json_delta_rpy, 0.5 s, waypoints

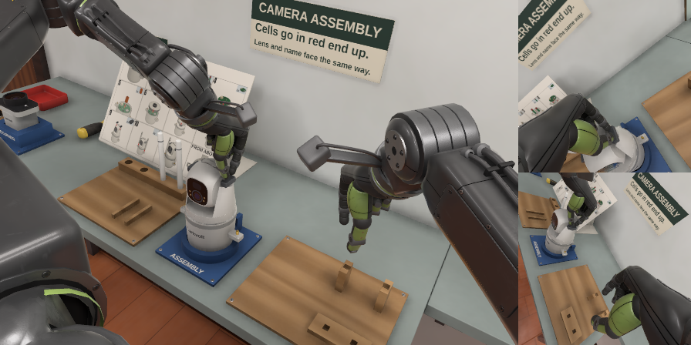R 437 -161 237, 0 -1 -100, 68 73 0, 24, tips 15 20 125, 15 74 126, 6 44 74, -10 41 66, -21 39 59. L 447 99 196, 0 0 -100, -98 -22 0, 0, tips 15 -37 124, 16 -56 126, 6 -44 74, -10 -40 66, -21 -39 59. Base. Camera 26 -361 608, 61 56 -55, 71 -70 7

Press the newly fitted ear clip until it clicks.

{"right": {"position": {"x": -0.3, "y": -0.1, "z": 0.0}, "thumb": {"thumb_x": -0.1, "thumb_y": 0.1, "thumb_z": 0.0}, "index": {"index_x": -0.1, "index_y": 0.5, "index_z": 0.0}, "middle": {"middle_x": -0.1, "middle_y": 0.1, "middle_z": 0.2}, "ring": {"ring_x": -0.1, "ring_y": 0.0, "ring_z": 0.2}, "little": {"little_x": 0.3, "little_y": 0.0, "little_z": -0.1}}, "left": {"position": {"x": 0.0, "y": 0.0, "z": -16.0}, "rotation": {"roll": 0.2, "pitch": 0.4, "yaw": -0.6}, "thumb": {"thumb_x": -0.2, "thumb_y": 0.0, "thumb_z": 0.0}, "index": {"index_x": -0.5, "index_y": 0.3, "index_z": -0.1}, "middle": {"middle_x": 0.0, "middle_y": 0.0, "middle_z": -0.3}, "ring": {"ring_x": 0.0, "ring_y": -0.1, "ring_z": 0.1}, "little": {"little_x": 0.2, "little_y": -0.7, "little_z": -0.5}}, "base": {"forward": 0.1, "left": 0.1, "turn_left": 0.0}}
